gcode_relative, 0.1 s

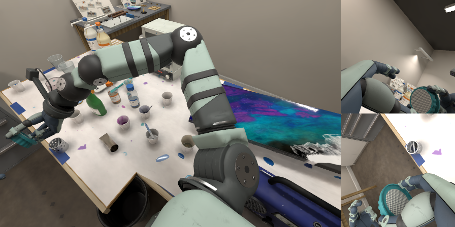R 526 -6 1126, 13 99 -5, 39 -9 -92, 52, tips 14 12 104, 20 79 106, 6 74 105, -9 36 47. L 515 73 1124, 5 -99 8, -92 -8 -39, 81, tips 13 8 104, 20 -87 105, 5 -88 105, -8 -34 55. Base. Head -53 50. Camera 103 -96 1445, 39 -50 -78, -80 -60 -1

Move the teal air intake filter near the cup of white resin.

T1 G91 G1 X0.0 Y0.0 Z0.0 A0.0 B0.0 C0.0 S36.7
T2 G91 G1 X0.3 Y-3.0 Z-0.4 A0.1 B0.0 C0.5 S80.6
